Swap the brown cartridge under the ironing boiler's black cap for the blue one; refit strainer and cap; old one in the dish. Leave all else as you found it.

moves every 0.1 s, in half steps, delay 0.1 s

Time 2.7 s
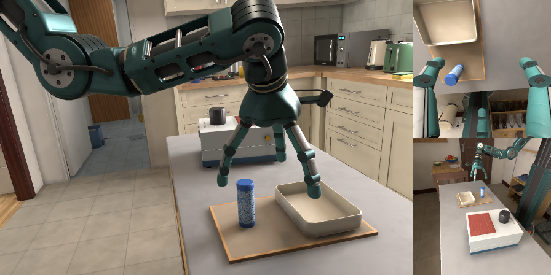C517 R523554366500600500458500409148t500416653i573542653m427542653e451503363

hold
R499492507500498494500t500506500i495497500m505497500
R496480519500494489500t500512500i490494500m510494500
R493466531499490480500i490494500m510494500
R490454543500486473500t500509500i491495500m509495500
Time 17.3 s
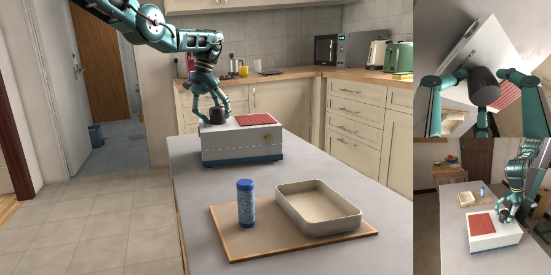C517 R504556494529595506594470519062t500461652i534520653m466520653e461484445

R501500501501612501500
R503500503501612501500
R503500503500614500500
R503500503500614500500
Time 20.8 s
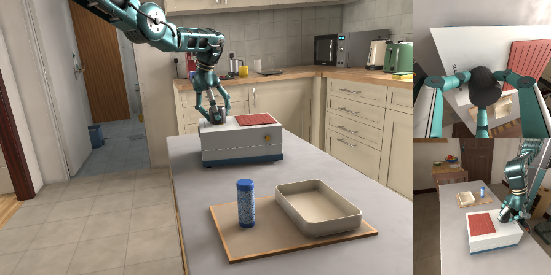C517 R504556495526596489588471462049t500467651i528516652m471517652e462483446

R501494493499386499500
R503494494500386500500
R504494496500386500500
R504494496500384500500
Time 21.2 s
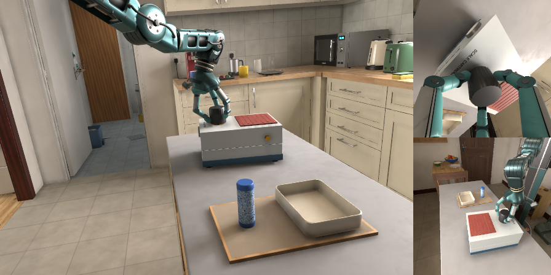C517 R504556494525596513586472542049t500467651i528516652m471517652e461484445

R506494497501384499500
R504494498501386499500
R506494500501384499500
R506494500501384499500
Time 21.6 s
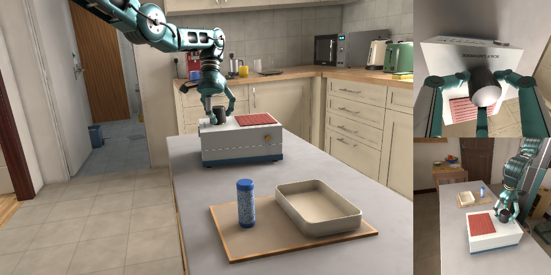C517 R504556494507596528525471592049t500467651i528516652m471517652e462484445

R506494503501384499500
R506494503501384499500
R504494504501384501500
R503494506501386501500
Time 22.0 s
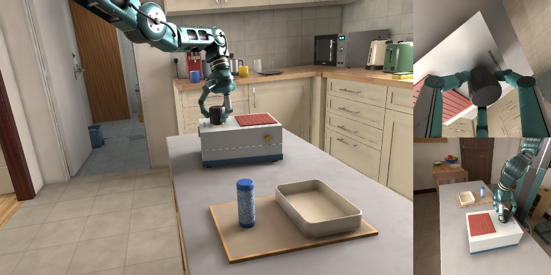C517 R504556494483596523445471579049t500467651i528516652m471517652e462483445

R503494506503386500500
R500494506503384500500
R500494506501386501500
R499494504501388501500
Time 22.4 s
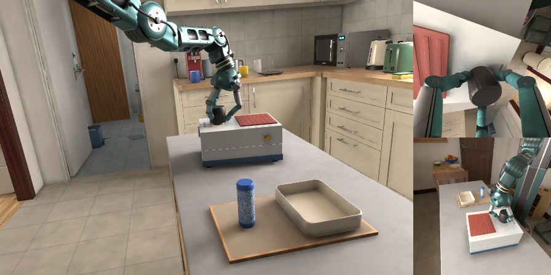C517 R505556494471596502405471510049t500467651i528516652m471517652e462483446

R499492504501392501500
R497492503500414500500
R497494503500442500500
R499494501501470501500
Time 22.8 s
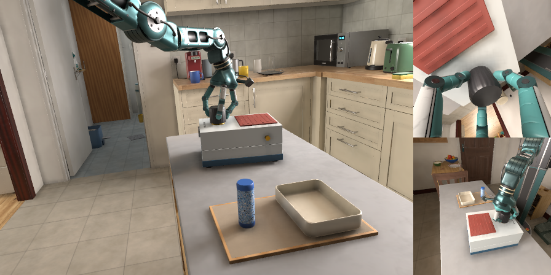C517 R505556495476596483421471446049t500467651i529516652m471517652e462483446

hold
hold
Rt500524490i468483483m532483483
Rt500508497i488494496m512494496
Rt500499500i500500501m500500501
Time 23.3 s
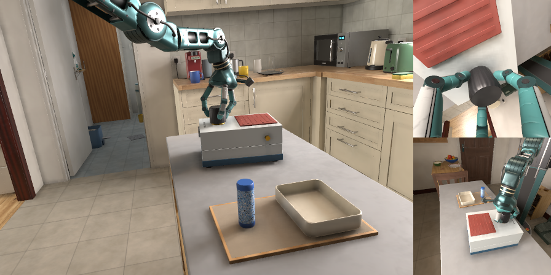C517 R505556495478596482426471439050t500467651i529517652m471517652e462483445

Rt500499500i501500500m499501500
Rt500499500i501501500m499501500
Rt500498500i500500499m499501499
Rt500497500i501500499m498501499
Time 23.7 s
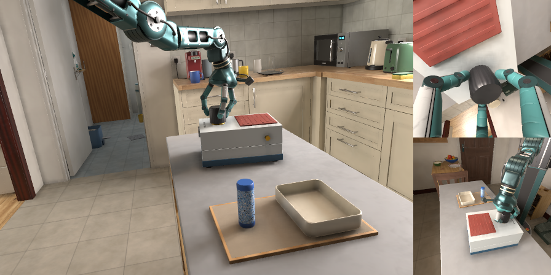C517 R505555495478596482426471439056t500465651i532519653m469518653e462482446

hold
Rt500499500i501500499
hold
R500500497500504500500i501501500m499501500
R500504497500522500500t500499500
R500510497499548501500t500498501m498501501
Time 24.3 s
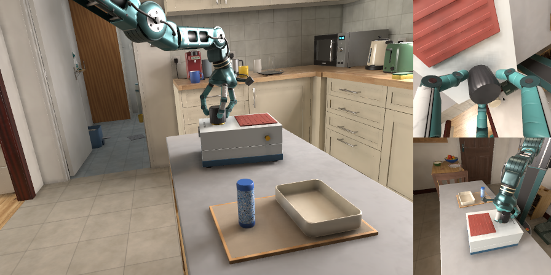C517 R504555495477596482424471442059t500462651i533519652m467519652e462483446

R500508497499578501500
R501502496499600499500
R500500494499610499500i501501500
R498500496499614499500
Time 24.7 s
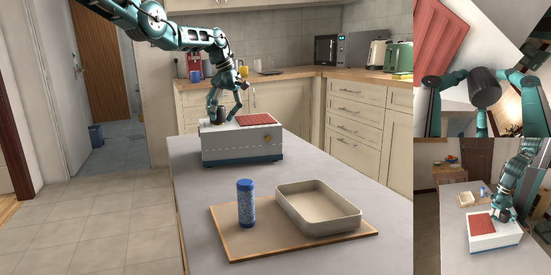C517 R504556494470595498405470497062t500460652i533519652m465520653e462482446

R498500496500614500500
R497500497500614500500
R497500497499614499500
R497498497499612499500
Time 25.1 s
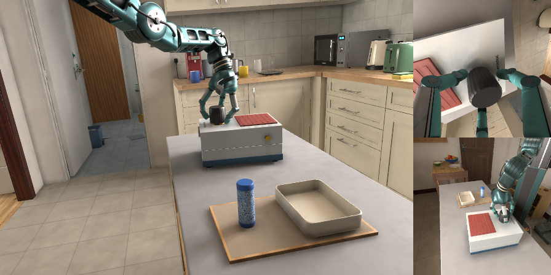C517 R504556494480596521435470570063t500460652i534520652m465520653e462483445

R496500499500614500500
R496500499500614500500
R497498500499614501500
R496498502500614500500
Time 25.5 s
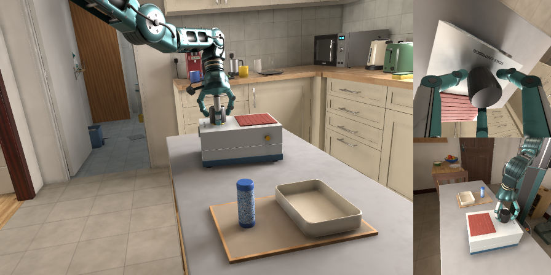C517 R504556494503596529509471595063t500460652i534520652m465520653e461484445

R497500503500612500500
R497502500500612500500
R500498503500614500500
R499500501500614500500
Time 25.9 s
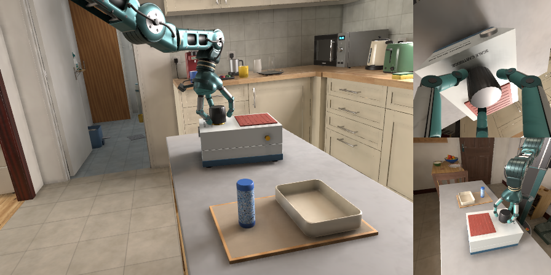C517 R504556494524596517577471557063t500460652i534520652m465520653e461484445

R500498503500614500500
R500500503500614500500
R502500504500614500500
R502500504500614500500
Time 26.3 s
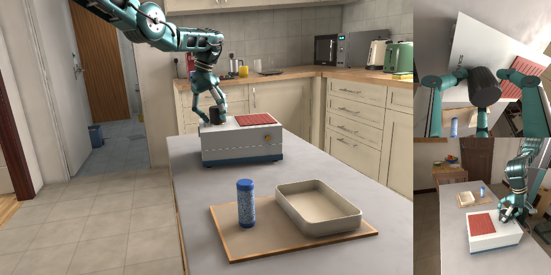C517 R504556495529596493593470479063t500460652i534520652m465520653e461483446

R503500503500614500500
R504500501501612499500
R504500501501612499500
R504500501500614500500
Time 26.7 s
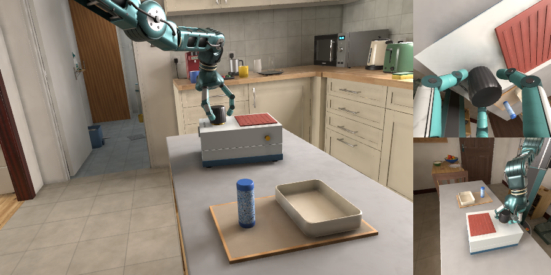C517 R504556495514595474546470416063t500460652i534520652m465520653e462482446

R504500501500614500500
R506500500500608500500
R503500500501588499500
R501500501500564497500
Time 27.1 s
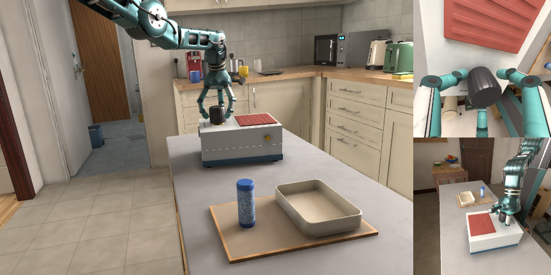C517 R504556495490595472471470409063t500460652i534520652m465520653e463481446

R497502500500534500500
R500498500500512500500
hold
R500500500
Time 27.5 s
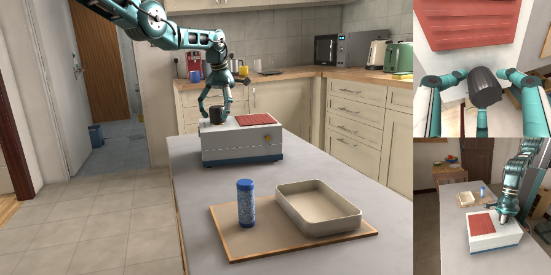C517 R504556495485596475451470418063t500460652i534520652m465520653e462482446

Rt500503500i498499500m503498500
Rt500505500i496498500m505497500
Rt500505500
Rt500505500i496498500m505497500
Rt500499500i496498500m504498500
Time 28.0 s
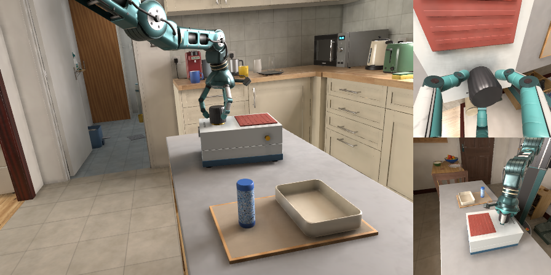C517 R504556495485596475451470418055t500464653i531518652m470518653e462482446

Rt500506498i493496498m508496497
Rt500520493i477487490m523486489
Rt500532486i464479480m537479478
R500498500500496500500t500535483i460477474m540477473
R500498500500480500500i461477475
R497498500500458500500t500533484
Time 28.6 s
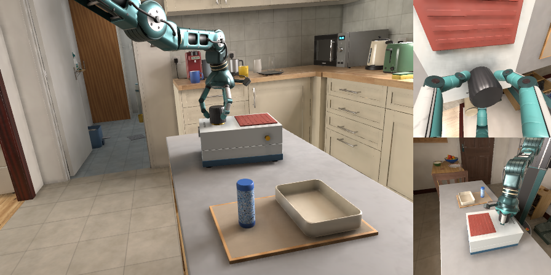C517 R504556495486596474454471416050t500467651i529517652m472516652e462482446

R496496499500428500500t500532485
R496496499499402501500
R494496497499390501500
R494496497500386500500
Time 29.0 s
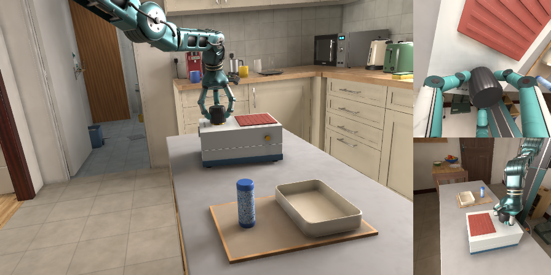C517 R504556495502596470508470405050t500467651i529517652m472516652e462483446

R496496496500384500500
R497496494499384501500
R498496496499384501500
R500496494500384500500
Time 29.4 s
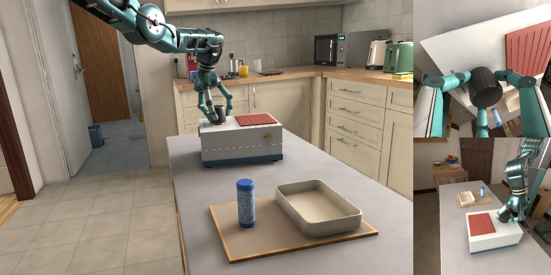C517 R504556495524596483577471444050t500467651i529517652m472516652e461484445

R500496494499384499500
R501496496499386499500
R504494496499386499500
R504494496500384500500
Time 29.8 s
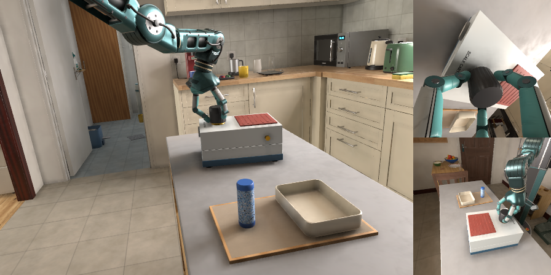C517 R504556494528596507593471522050t500467651i529517652m472516652e461484445

R504494498500384500500
R504494498500386497500
R506494500500386497500
R506494500501384499500
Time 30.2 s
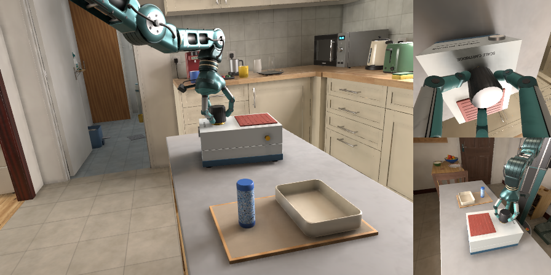C517 R504556494513596526544471585050t500467651i529517652m472516652e461484445

R504494501501384499500
R506494503501384499500
R504494504500384500500
R503494506501384499500
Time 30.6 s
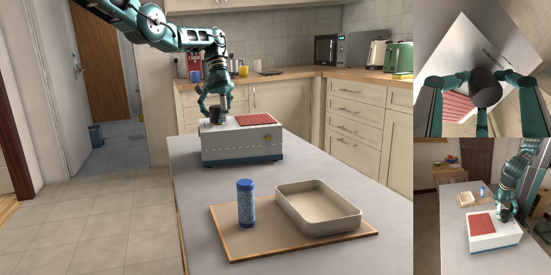C517 R504556494488596527464471589050t500467651i529517652m472516652e462484445

R502494504501384499500
R500494506503386500500
R500494506501386501500
R499494504501386501500
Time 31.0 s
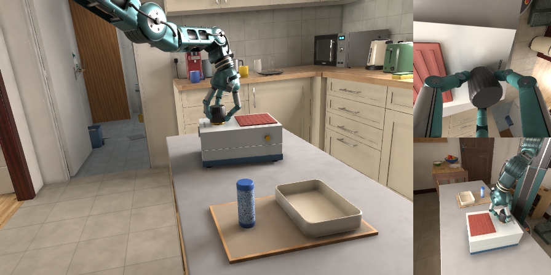C517 R505556494472596509409471530050t500467651i529517652m472516652e462483445

R497494506501386501500
R496492504501392501500
R497492503500414500500
R499494501500442500500
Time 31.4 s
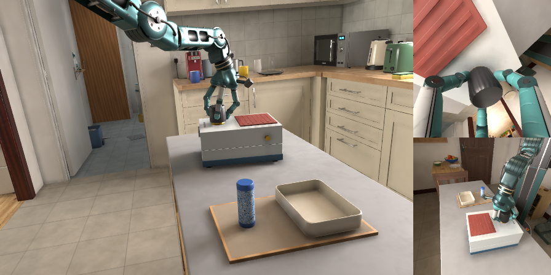C517 R505555495474596486416470455050t500467651i529517652m472516652e462482446

R499494501501470501500
hold
hold
Rt500525490i469482483m532482483
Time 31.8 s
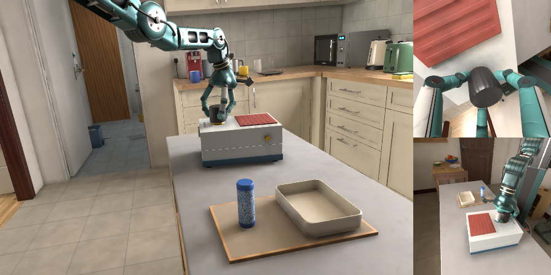C517 R505555495478596481426471439050t500467651i529517652m472516652e462482446

Rt500509497i488493496m512493496
Rt500499500i500500501m500500501
R499494499t500499500i501500500m499500500
Rt500499500i501501500m499501500
Rt500498500i501500499m499501499
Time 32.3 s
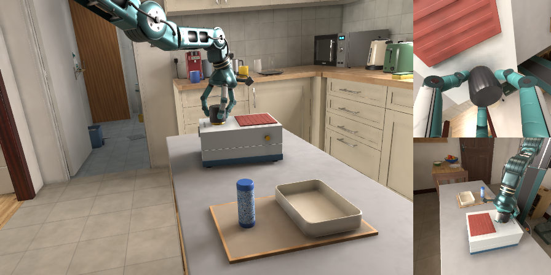C517 R504555495478596482426471439054t500465652i532518653m470517653e462482446

Rt500497500i501501499m498501499
hold
Rt500499500
Rm498501500
R500502500500502500500t500499500i501501500m498501500
R501506499503518497500
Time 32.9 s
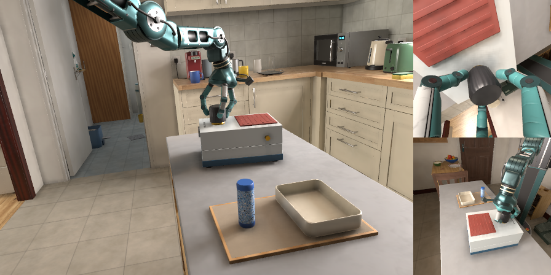C517 R504555495477596481426471440059t500462652i533519652m468519652e462482446

R500508497503538494500t500498501i501501501
R497508494502564491500m499501501
R497502497504586487500
R497500497504596484500
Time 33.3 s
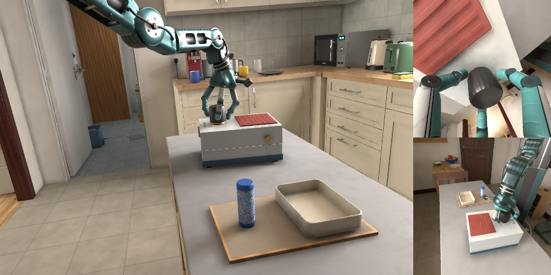C517 R504556494477597489411475462062t500460652i534520652m466519652e460487444

R496498499499598483500
R497500500495600485500
R499500501495594485500
R500500500495576487500
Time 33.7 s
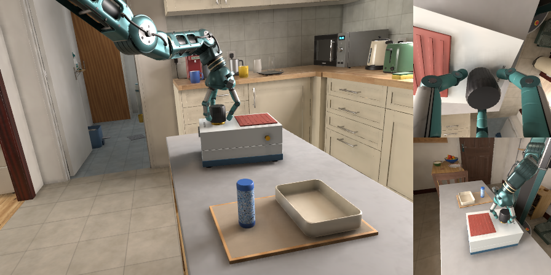C517 R504556494487599504406486532063t500460653i535520653m465520653e456489446

R499500501495552493500
R500498500497526497500
hold
R500500500500502500500
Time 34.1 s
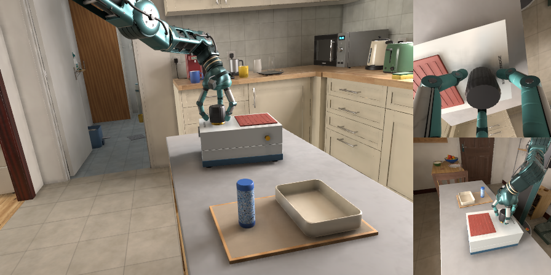C517 R504556494495600505426493567063t500460653i535520653m465520653e457480452

hold
hold
Rt500503500i497498500m503498500
Rt500505500i495497500m505497500
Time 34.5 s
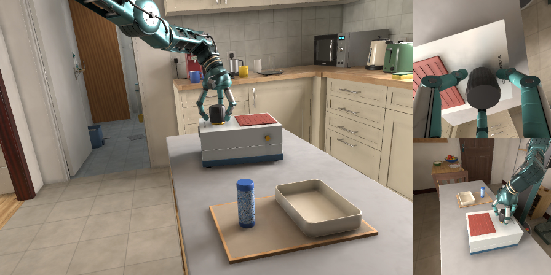C517 R504556494495600505427493568063t500460653i534520653m465520653e457479452

Rt500505500
Rt500505500i495497500m505497500
Rt500501499i498499499m502499499
Rt500514495i483490493m517490493
Rt500526489i468482483m531482483
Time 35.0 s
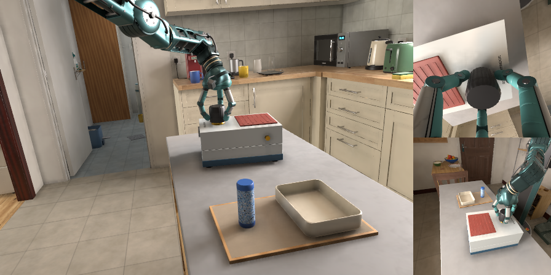C517 R504556494495600505427493567053t500465653i530517653m470517653e457479452

Rt500534484i460477474m540477474
R500498500500496500500
R500496500500482500500
R500496500501464501500
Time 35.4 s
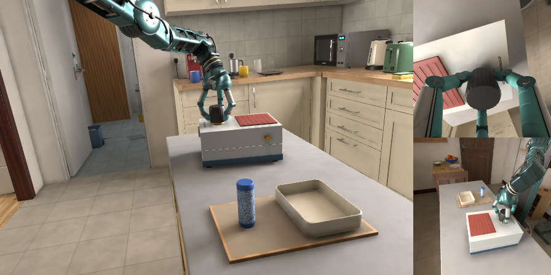C517 R504556494495600504426493567049t500467651i528516652m472516652e457479452

R500496500501438501500
R500496500500414500500
R499494501500402500500
R499494501501398501500
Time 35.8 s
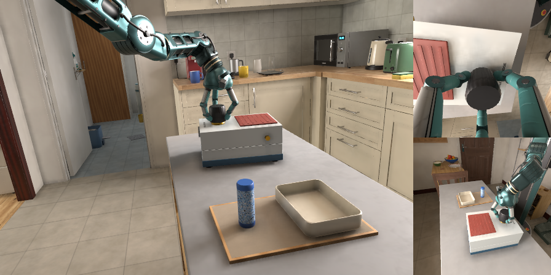C517 R504556494493600502405493529049t500467651i528516652m472516652e453491445

R500494500501398501500
R499492499501404499500
R500492500501424499500
R499498499500450500500
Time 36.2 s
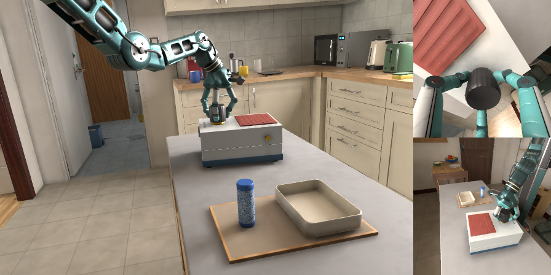C517 R504555495494600497410493457048t500467651i528516652m472516652e451500437

R501502499499474501500
R501502499
hold
hold
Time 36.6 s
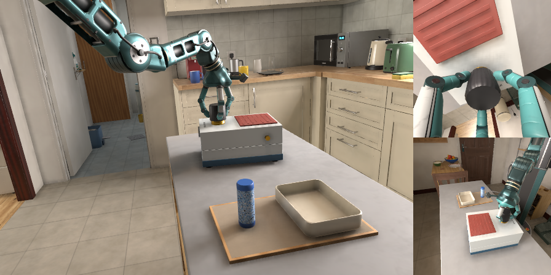C517 R504555495495600495423493436048t500467651i528516652m472516652e452500436

hold
hold
R499500499
hold
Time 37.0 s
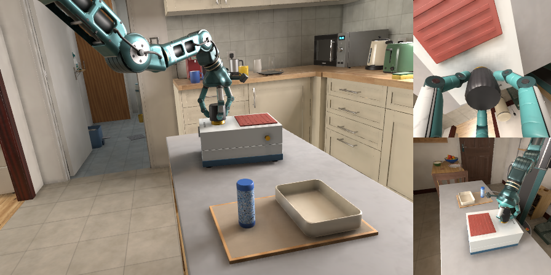C517 R504555494494600495423493437048t500467651i528516652m472516652e452500436

hold
hold
R499484499
R499468499
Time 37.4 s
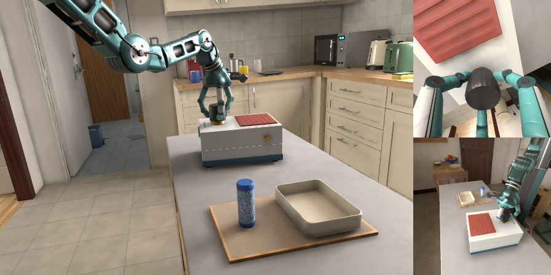C517 R504555494494600495423492437048t500467651i528516652m472516652e451500435

R500460500
R500460503500502500500
R498460509500508500500
R491464519500516500500
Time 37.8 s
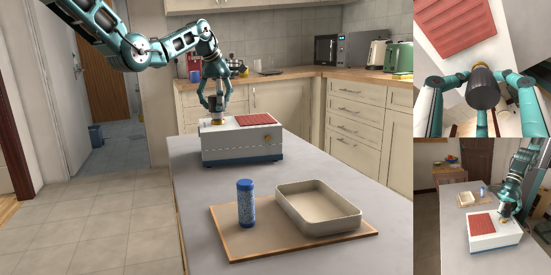C517 R504547494494600495422493438048t500467651i528516652m472516652e452500436

R483476536500534500500
R477490552500548500500
R474506558500554500500
R477518552500550500500
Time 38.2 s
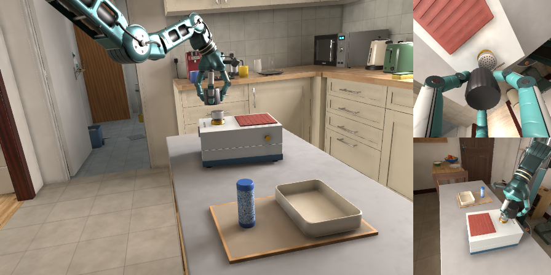C517 R500543503493600497408493461048t500467651i528516652m472516652e451495443

R484532535500534500500
R491542516500516500500
R497544503
R500542500
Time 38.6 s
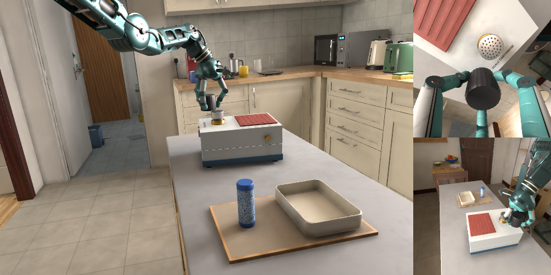C517 R497550509493600498402492482048t500467651i528516652m472516652e450487450

R500538500
R500532500
R501520501
R501510501
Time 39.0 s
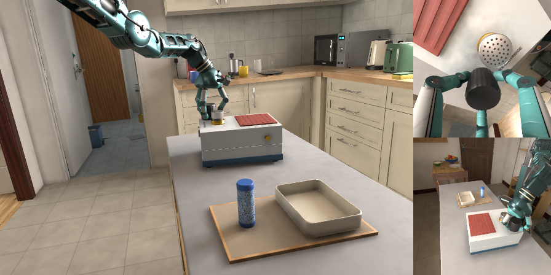C517 R497558509493600498402492482048t500467651i528516652m472516652e450486451

R500504500
hold
hold
hold
hold
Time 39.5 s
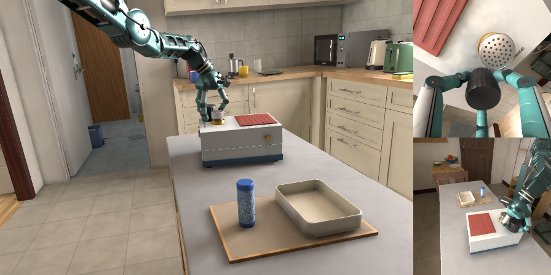C517 R497559509493600499402493482048t500468651i528516652m472516652e451485452

R500502500
R501502501
hold
hold
Rt500524490i469483483m531482483
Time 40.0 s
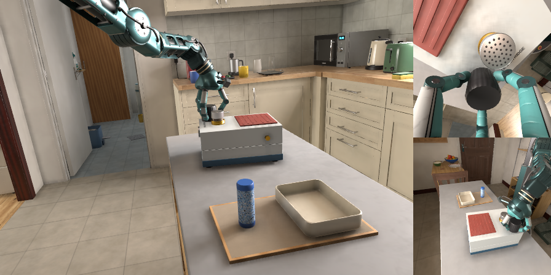C517 R497559510493600499402493482048t500468651i528516652m472516652e451484452

Rt500509497i488494496m512493496
Rt500499500i500500501m500500501
Rt500499500i501500500m499501500
Rt500498500i501501500m499501500
Rt500498500i501501500m499501500
Rt500495500i505503500m495503500
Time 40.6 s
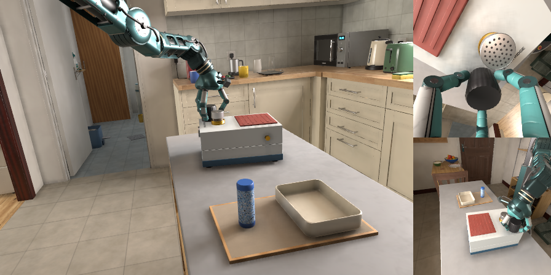C517 R497559510493600499402493482054t500465652i531518652m469518652e451484452

Rt500494501i506503500m494503500
Rt500496501
Ri502501500m498501500
R500496500
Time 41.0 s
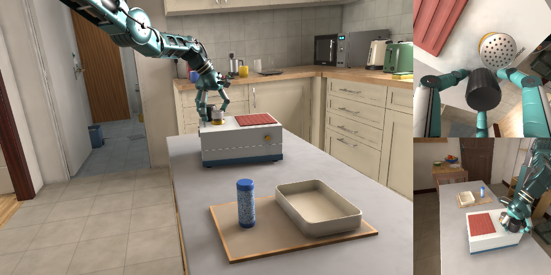C517 R497559510493600498402492482066t500459652i536521652m464521652e451484452

R500482500
R500468500
R499460499
R499458499
